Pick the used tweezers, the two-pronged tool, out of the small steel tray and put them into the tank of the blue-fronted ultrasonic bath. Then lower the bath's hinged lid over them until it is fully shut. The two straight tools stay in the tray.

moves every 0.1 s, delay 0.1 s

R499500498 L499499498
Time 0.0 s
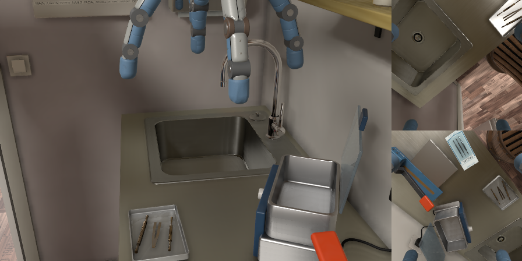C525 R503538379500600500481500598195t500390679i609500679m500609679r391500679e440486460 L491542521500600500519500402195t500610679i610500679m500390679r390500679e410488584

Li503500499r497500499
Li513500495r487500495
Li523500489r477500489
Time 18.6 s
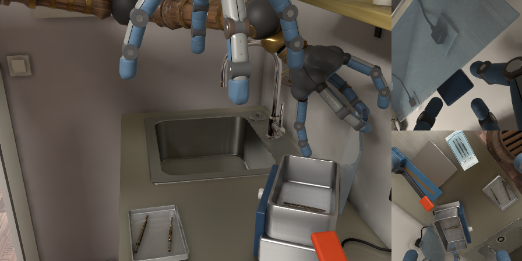C525 R503538379500600500481500598195t500390679i609500679m500609679r391500679e439486460 L581584442572564475533500594056t500534680i638500662m500458681r455500679e453541531

Lm500509499
Lt500497499m500509498
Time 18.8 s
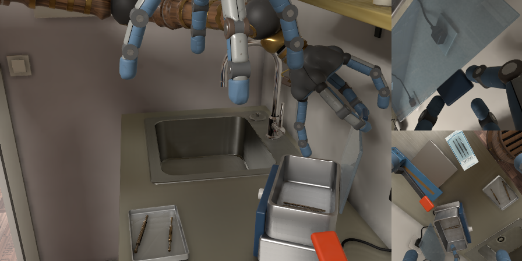C525 R503538379500600500481500598195t500390679i609500679m500609679r391500679e439486460 L581584443572564475533500594049t500531679i638500662m500463681r455500679e453541531

Lt500496499m500509498
Lt500495499m499511497
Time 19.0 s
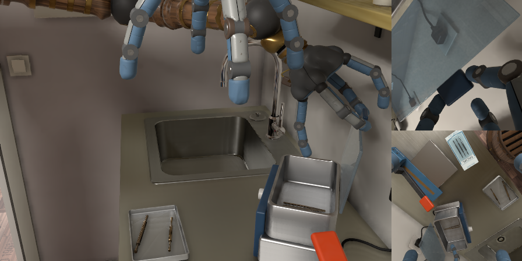C525 R503538379500600500481500598195t500390679i609500679m500609679r391500679e439486460 L581584442572564475533500594046t500531679i638500662m500465680r455500679e453541531

Lt500494498m499511496
Lm499513495
L497499500t500493496
L488498503t500492496
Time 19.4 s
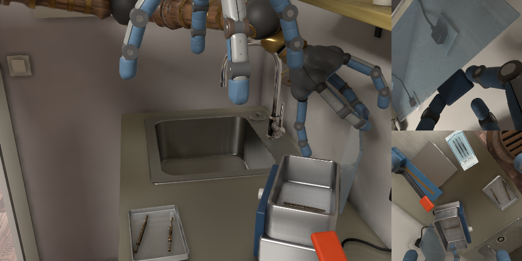C525 R503538379500600500481500598195t500390679i609500679m500609679r391500679e439486460 L581584442572564475533500594045t500531680i638500662m500466681r455500679e453541532

L478498507
L467500511e489505524
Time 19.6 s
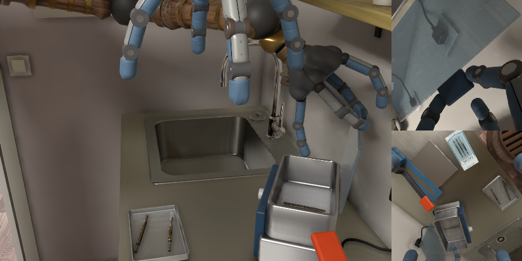C525 R503538379500600500481500598195t500390679i609500679m500609679r391500679e439486460 L578583443573564475533500594045t500531679i638500662m500466681r455500679e451542536

L460504513
L459509513
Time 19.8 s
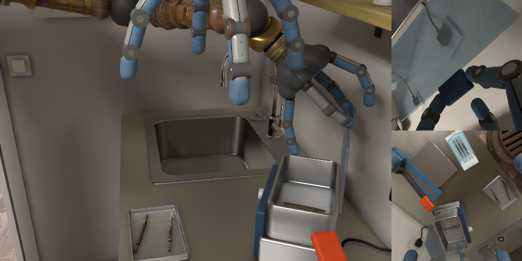C525 R503538379500600500481500598195t500390679i609500679m500609679r391500679e439486460 L570584446573564475533500594045t500531679i638500662m500466681r455500679e447544543

L460514513
L462520512e481517522
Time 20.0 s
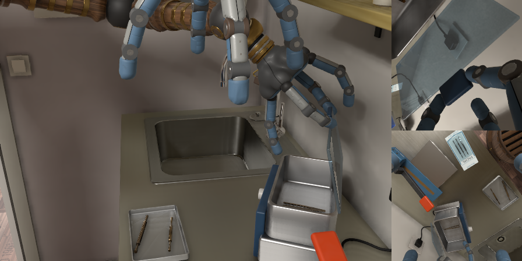C525 R503538379500600500481500598195t500390679i609500679m500609679r391500679e439486460 L564585448573564475533500594045t500531679i638500662m499466681r455500679e445546546

L465524511
L468528510
